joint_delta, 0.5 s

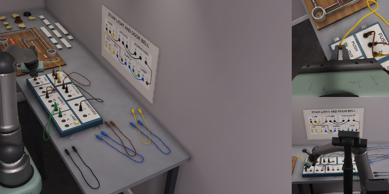R joints -60 8 -3 112 14 29 -23, 311 464 73, 19 50 -85, 94 -35 0, 11. Torso joints 341. Base. Camera -151 -1177 1168, 49 64 -59, 83 -55 9

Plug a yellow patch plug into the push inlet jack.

R509517508516517470481489 B500500500
